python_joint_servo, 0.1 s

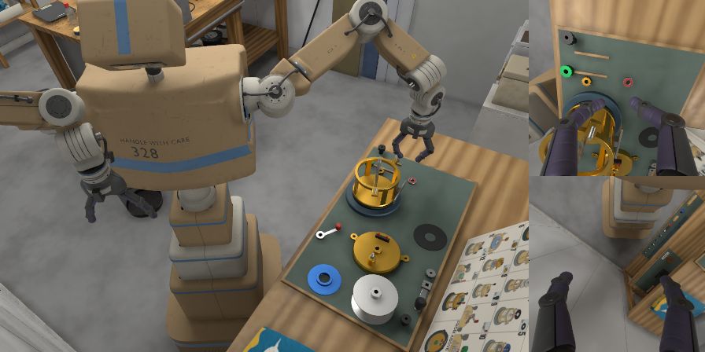R joints 134 13 -95 121 -70 38 114, 265 -101 286, 0 0 -100, 0 100 0, 126, tips 0 -74 146, 0 74 147. L joints 51 132 -94 96 -52 22 -53, -17 678 124, 0 -1 -100, 41 91 -1, 35, tips 0 26 146, 0 -25 147. Torso joints 485. Base. Camera 824 284 999, -68 -5 -74, 2 100 -8
right.servo_j([2.343, 0.222, -1.660, 2.116, -1.218, 0.657, 1.982])
right.gripper.move(0.126)
right.move_thumb(0.000, -0.074, 0.146)
right.move_index(0.000, 0.074, 0.147)
left.servo_j([0.884, 2.301, -1.634, 1.679, -0.899, 0.389, -0.926])
left.gripper.move(0.035)
left.move_thumb(0.000, 0.026, 0.146)
left.move_index(0.000, -0.025, 0.147)
torso.move(0.485)
base.move(0.000, 0.000, 0.000)

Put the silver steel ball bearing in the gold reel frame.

right.servo_j([2.343, 0.223, -1.660, 2.117, -1.218, 0.657, 1.982])
left.servo_j([0.938, 2.182, -1.754, 1.568, -0.822, 0.359, -0.934])
left.gripper.move(0.036)
left.move_thumb(0.000, 0.027, 0.146)
left.move_index(0.000, -0.026, 0.147)
